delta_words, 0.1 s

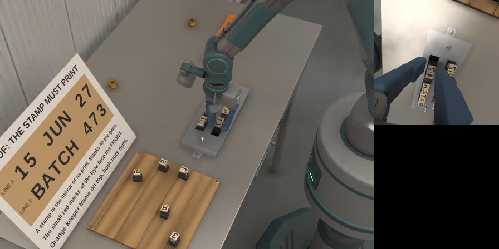R 77 1071 938, 0 100 1, -91 -1 42, 25. Base. Camera 1129, 0 76 66, 100 0 0

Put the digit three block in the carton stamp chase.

R left 9 up 23 near 27 ccw 4 B500500500
